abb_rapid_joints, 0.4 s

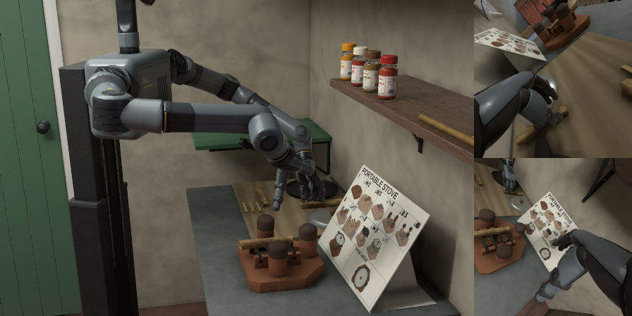R joints 59 76 -60 91 110 -52 -35, 631 -292 315, 0 0 -100, 58 81 0, 96, tips 17 -13 122, 29 106 123, 6 107 125, -18 107 121. L joints 32 63 -54 73 116 -46 -76, 535 363 62, 1 0 -100, -42 91 0, 28, tips 17 -25 123, 25 -69 125, 6 -69 124, -13 -40 67. Torso joints 816. Base. Camera 888 -1569 845, -29 91 -31, 96 29 -3
T_ROB_R: MoveAbsJ [58.9,75.7,-60.5,90.8,109.8,-52.2,-34.8], vmax, fine, tool0;
T_ROB_R: g_MoveTo 96.0;
T_ROB_R: Set_thumb [16.9,-12.8,121.9];
T_ROB_R: Set_index [29.1,106.0,123.5];
T_ROB_R: Set_middle [5.6,107.1,124.6];
T_ROB_R: Set_ring [-18.0,106.9,121.0];
T_ROB_L: MoveAbsJ [31.5,63.2,-54.4,72.9,115.6,-46.2,-75.9], vmax, fine, tool0;
T_ROB_L: g_MoveTo 27.8;
T_ROB_L: Set_thumb [16.8,-24.6,123.2];
T_ROB_L: Set_index [25.5,-68.8,125.0];
T_ROB_L: Set_middle [5.6,-69.0,124.4];
T_ROB_L: Set_ring [-13.1,-40.2,66.6];
Set_torso [815.7];
Set_base [0.0,0.0,0.0];

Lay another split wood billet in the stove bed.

T_ROB_R: MoveAbsJ [58.9,75.6,-60.5,90.8,109.9,-52.3,-34.9], vmax, fine, tool0;
T_ROB_R: Set_thumb [16.8,-12.7,121.9];
T_ROB_R: Set_index [29.1,105.9,123.5];
T_ROB_R: Set_middle [5.6,107.0,124.6];
T_ROB_R: Set_ring [-18.0,106.8,121.1];
T_ROB_L: MoveAbsJ [31.7,62.5,-54.9,71.8,116.0,-46.2,-76.6], vmax, fine, tool0;
T_ROB_L: Set_thumb [16.9,-24.5,123.2];
T_ROB_L: Set_index [25.2,-68.5,124.9];
T_ROB_L: Set_middle [5.6,-68.6,124.4];
T_ROB_L: Set_ring [-13.2,-40.6,66.5];
Set_base [0.0,0.1,0.0];
